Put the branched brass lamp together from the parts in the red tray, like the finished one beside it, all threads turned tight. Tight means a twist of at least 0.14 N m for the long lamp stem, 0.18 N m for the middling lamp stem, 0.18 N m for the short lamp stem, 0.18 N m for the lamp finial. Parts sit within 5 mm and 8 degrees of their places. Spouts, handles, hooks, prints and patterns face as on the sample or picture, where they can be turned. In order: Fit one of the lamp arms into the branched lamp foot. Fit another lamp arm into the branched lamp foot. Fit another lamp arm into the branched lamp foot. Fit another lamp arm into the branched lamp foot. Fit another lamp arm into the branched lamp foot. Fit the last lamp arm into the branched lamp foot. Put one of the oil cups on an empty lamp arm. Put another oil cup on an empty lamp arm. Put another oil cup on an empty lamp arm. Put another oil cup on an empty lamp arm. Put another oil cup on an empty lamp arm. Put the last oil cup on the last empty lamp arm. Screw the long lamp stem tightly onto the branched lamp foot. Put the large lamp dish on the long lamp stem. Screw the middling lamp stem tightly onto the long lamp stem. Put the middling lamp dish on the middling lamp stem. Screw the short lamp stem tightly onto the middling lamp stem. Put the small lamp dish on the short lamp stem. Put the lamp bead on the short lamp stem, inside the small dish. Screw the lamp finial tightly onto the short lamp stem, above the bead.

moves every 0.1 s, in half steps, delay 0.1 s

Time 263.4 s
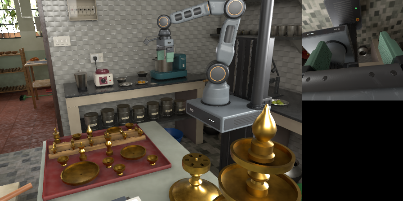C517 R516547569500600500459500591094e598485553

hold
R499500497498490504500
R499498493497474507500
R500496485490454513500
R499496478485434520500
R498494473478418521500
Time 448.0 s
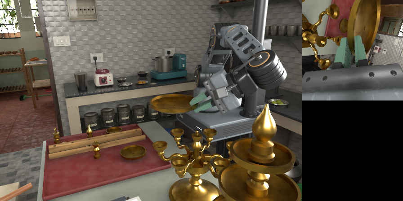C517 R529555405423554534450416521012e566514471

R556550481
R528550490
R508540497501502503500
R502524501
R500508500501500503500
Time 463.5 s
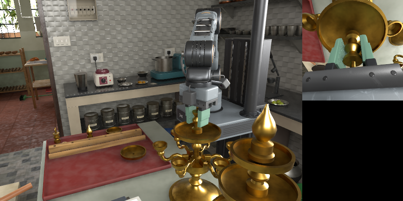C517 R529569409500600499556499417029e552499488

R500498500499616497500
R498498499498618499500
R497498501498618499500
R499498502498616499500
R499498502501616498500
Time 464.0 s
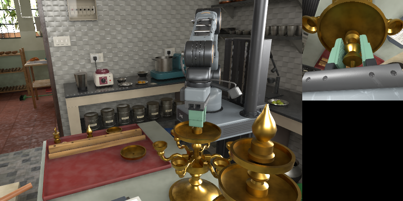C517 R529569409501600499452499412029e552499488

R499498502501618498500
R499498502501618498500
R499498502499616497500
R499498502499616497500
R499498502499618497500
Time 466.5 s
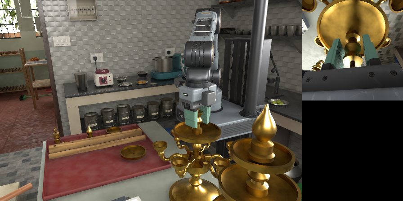C517 R529569409500600498566501575038e552499488

R500500500500380500500
R500500500499380502500
R500500500499382502500
R500500500501382503500
R500500500501382503500
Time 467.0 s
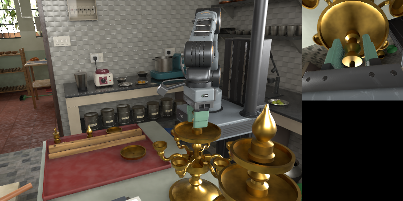C517 R529569409501600498471502596038e552499488

R500498500500382500500
R500498500500382500500
R500500500499382502500
R500500500499382502500
R499500502499382502500
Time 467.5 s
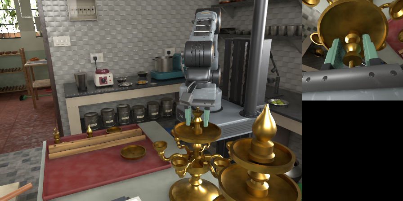C517 R529569409500600498401501517038e552499488

R499500502502380501500
R500500500502382501500
R501500498499382502500
R500500500499382502500
R499500502499382502500
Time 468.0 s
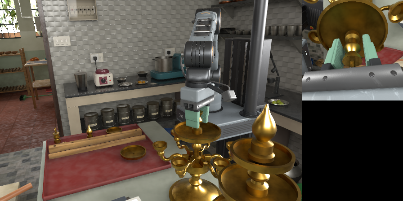C517 R529570409500600499442499419038e552499488

R500500500500380500500
R500500500500382500500
R500500500499382502500
R500500500499382502500
R500498500499388502462
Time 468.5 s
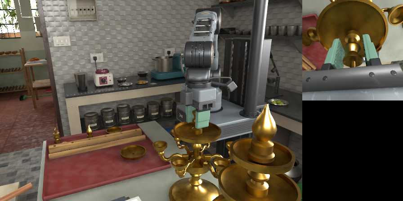C517 R529570409500600499547499412038e552499488

R500498500500430500500
R499500502500476500500
hold
R500500500
hold
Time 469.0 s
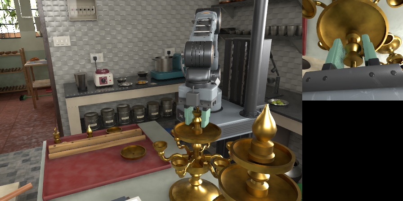C517 R529570409500600499586499448032e552499488

hold
hold
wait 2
R500500500500550500500
R500500500501600498500
R500500500501616498500
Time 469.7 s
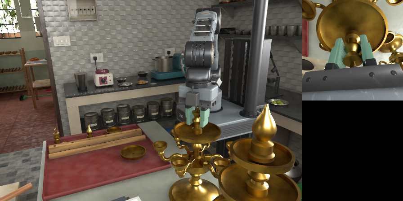C517 R529570409500600499577499436029e552499488

R500500500501618498500
R500500500500618500500
R500500500498620499500
R499500502499620497500
R500500500499618497500
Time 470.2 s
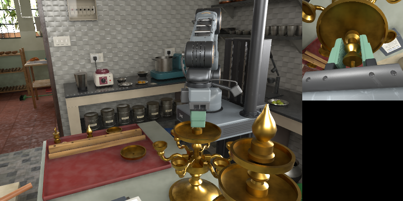C517 R529570409500600499477499403029e552499488

R499500502501618498500
R499500502501620498500
R499500502501620498500
R499500502499618497500
R499500502499618497500
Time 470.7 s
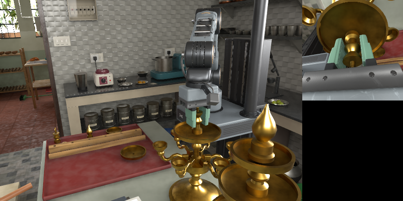C517 R529570409500600499403500478029e552499488

R500500500499618497500
R502500501499618497500
R502500501499620497500
R500500500499620497500
R500500500499618497500
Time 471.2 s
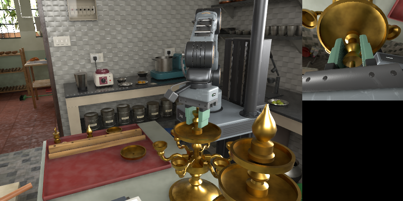C517 R529570409500600499446500584029e552499488

R500500500499618497500
R500500500498620499500
R500500500498620499500
R500500500498618499500
R500500500498618499500
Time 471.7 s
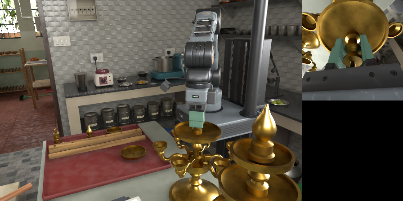C517 R529570409500600500542500591029e552500488

R500500500498618499500
R500500500500620500500
R500500500500610500510
R500498500500570500509
R500498500500518500500
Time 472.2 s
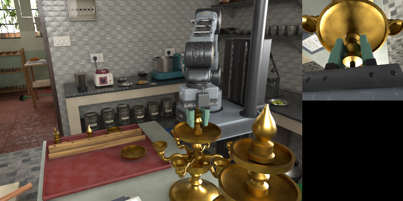C517 R529570409500600499600500505029e552499488

R500498500500456500500
R500498500500406500500
R500500500500384500500
R500502500499382502500
R499500502499382502500
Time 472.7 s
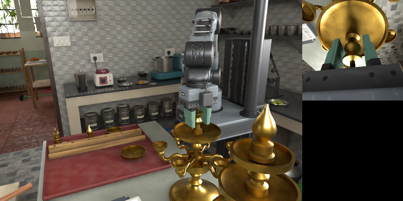C517 R529570409501600499587500549038e552499488

R499500502500382500500
R500500500500380500500
R500500500499380502500
R500500500499382502500
R500500500501382503500
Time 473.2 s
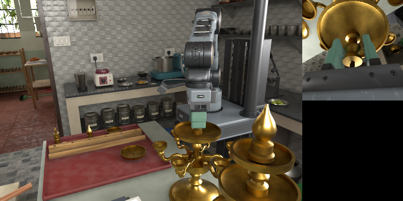C517 R529570409500600498494502600038e552499488

R500500500502380501500
R500500500500380500500
R500500500500382500500
R500498500499382502500
R500500500499382502500
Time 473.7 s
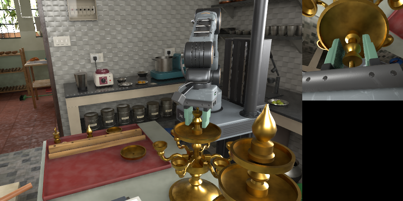C517 R529570409501600499408501539038e552499488

R499500502499382502500
R499500502499382502500
R500498500499382502500
R500500500502382501500
R500500500502380501500
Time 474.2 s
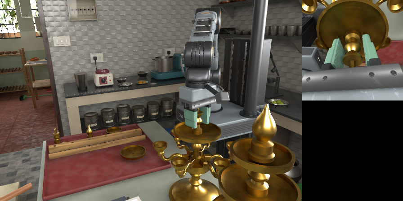C517 R529570409500600498424499434038e552499488

R500500500499382502500
R500500500499382502500
R500500500499382502500
R500500500500382500500
R500498500500380500500
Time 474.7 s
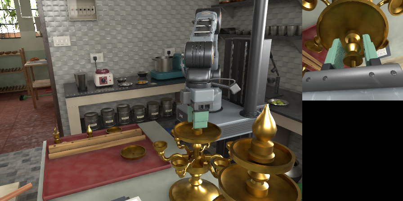C517 R529570409500600499526499403038e552499488

R500500500499388502462
R500500500499432502500
R500500500500476500500
hold
hold
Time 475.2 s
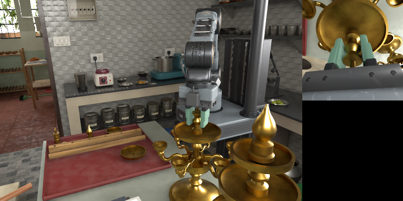C517 R529570409500600499585499448030e552499488

hold
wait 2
R500500500500550500500
R500500500501600498500
R500500500501618498500
R500500500501618498500
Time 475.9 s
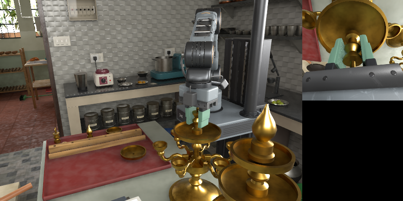C517 R529570409500600499561499421029e552499488

R500500500500618500500
R500500500500618500500
R499500502498618499500
R500500500499618497500
R500500500499620497500
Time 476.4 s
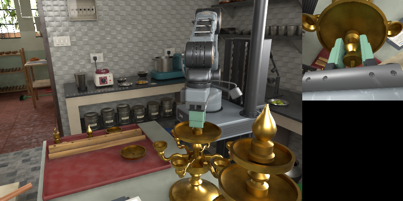C517 R529570409500600499456499410029e552499488

R499500502500620500500
R499500502501618498500
R499500502501618498500
R500500500501618498500
R500500500499618497500
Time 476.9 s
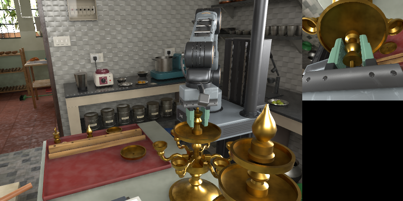C517 R529570409500600499400500500029e552499488

R500500500499620497500
R500500500499618497500
R500500500499618497500
R500500500499618497500
R500500500498620499500
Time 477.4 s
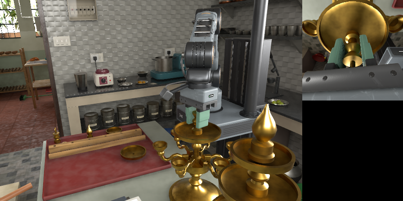C517 R529570409500600500456500590029e552500488

R500500500498620499500
R500500500498618499500
R500500500498618499500
R500500500498618499500
R500500500498618499500
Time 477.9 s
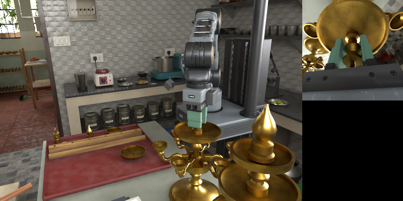C517 R529570409501600499561500579029e552500488

R500500500500620500500
R500500500500612500510
R500500500500570500509
R500500500500518500500
R500500500500454500500
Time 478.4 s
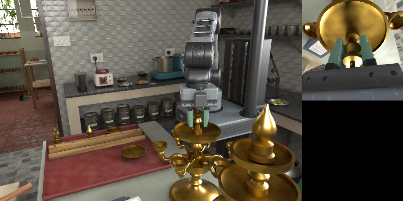C517 R529570409500600499600500494029e552499488

R500500500500406500500
R500500500500384500500
R499500502499382502500
R499500502499382502500
R500500500500382500500
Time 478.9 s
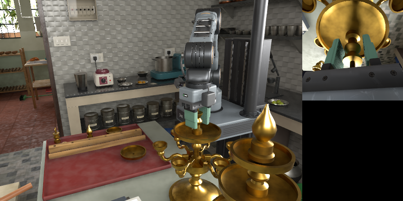C517 R529570409500600498575501567038e552499488

R500500500502380501500
R500500500499380502500
R500498500499382502500
R500498500499382502500
R500500500500382500500
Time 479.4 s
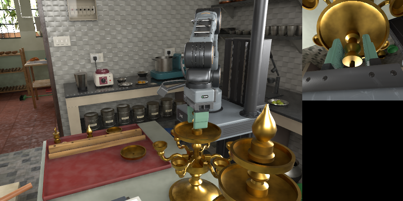C517 R529570409500600498462501593038e552499488

R500500500502382501500
R500500500501382503500
R500500500499382502500
R499500502500380500500
R499500502500380500500
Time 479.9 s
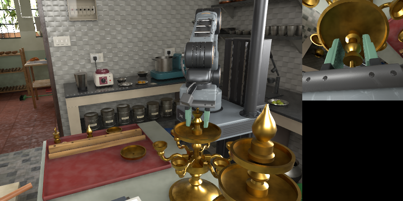C517 R529570409500600499402500518038e552499488

R500500500499382502500
R500500500499382502500
R500500500499382502500
R500500500500382500500
R500500500502382501500
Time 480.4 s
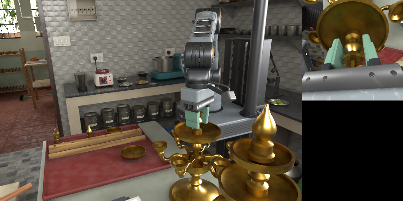C517 R529570409500600498441499419038e552499488

R500500500499382502500
R500500500499380502500
R499498502499380502500
R500500500499382502500
R500500500500390500462
